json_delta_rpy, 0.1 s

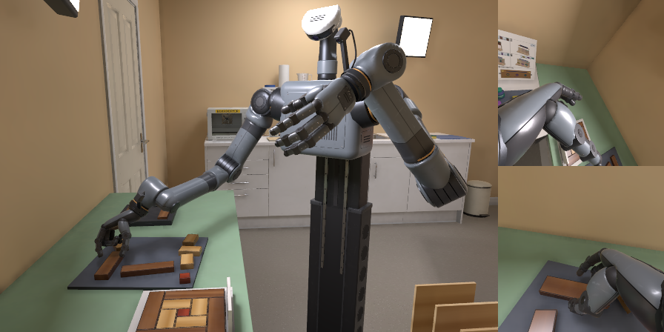R 636 -392 53, 39 29 -88, 53 -85 -5, 29, tips 17 15 123, 26 78 125, 6 44 75, -13 40 66. L 585 180 468, 25 -87 -43, -84 -42 35, 96, tips 17 13 122, 29 -106 123, 6 -107 125, -18 -107 121. Base. Camera 1163 552 524, -77 -61 -20, -62 78 0

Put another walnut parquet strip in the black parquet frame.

{"right": {"position": {"x": 0.4, "y": 0.0, "z": -0.1}}}
